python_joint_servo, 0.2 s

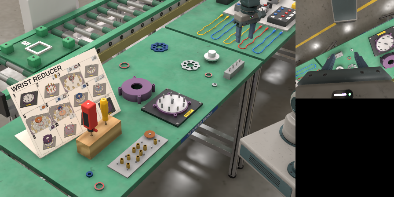R joints 10 6 6 104 -1 70 -4, 477 -35 289, 0 0 -100, 0 100 0, 61. Torso joints 532. Base. Camera -707 1140 1152, 70 -41 -59, -51 -86 0
arm.servo_j([0.181, 0.103, 0.106, 1.818, -0.011, 1.221, -0.071])
arm.gripper.move(0.061)
torso.move(0.532)
base.move(0.000, 0.000, 0.000)

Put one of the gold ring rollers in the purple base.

arm.servo_j([0.126, 0.084, 0.143, 1.871, -0.013, 1.188, 0.021])
arm.gripper.move(0.024)
